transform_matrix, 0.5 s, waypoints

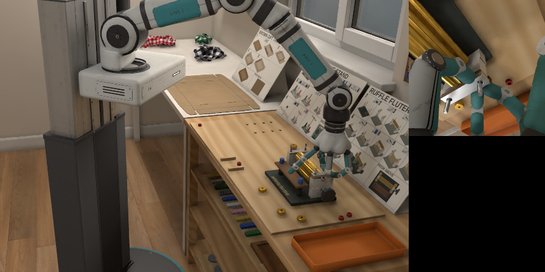R 689 121 92, 2 -3 -100, 62 -79 4, 17, tips 0 -17 132, 113 -37 129, 8 14 132, -9 14 132, -110 -35 132. Base. Camera 838 -1255 792, -35 85 -40, 92 39 3
matrix: 0.787 0.617 0.022 0.689 0.617 -0.786 -0.028 0.121 0.000 0.036 -0.999 0.092; gripper: 0.017; thumb: 0.000 -0.017 0.132; index: 0.113 -0.037 0.129; middle: 0.008 0.014 0.132; ring: -0.009 0.014 0.132; little: -0.110 -0.035 0.132
base: 0.000 0.000 0.000

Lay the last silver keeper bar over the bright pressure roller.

matrix: 0.787 0.617 0.022 0.688 0.617 -0.786 -0.028 0.121 0.000 0.036 -0.999 0.088; gripper: 0.003; thumb: 0.000 -0.014 0.130; middle: 0.008 0.011 0.131; ring: -0.008 0.011 0.130
